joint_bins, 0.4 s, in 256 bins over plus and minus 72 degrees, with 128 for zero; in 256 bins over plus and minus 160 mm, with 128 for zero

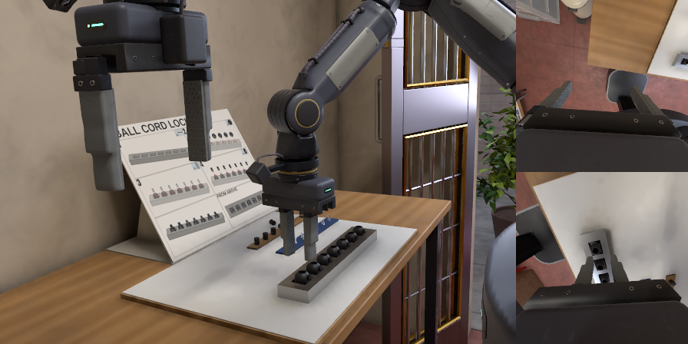R joints -12 49 13 98 -40 49 -25, 456 -41 77, 0 0 -100, 97 -22 0, 31. L joints -4 9 -14 92 -18 77 -6, 417 342 297, 0 0 -100, 0 -100 0, 110. Torso joints 507. Camera 151 675 369, 45 -87 -20, -89 -45 -5

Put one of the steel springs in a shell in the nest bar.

132 124 116 122 139 128 157 43 128 128 128 128 128 128 128 255 128
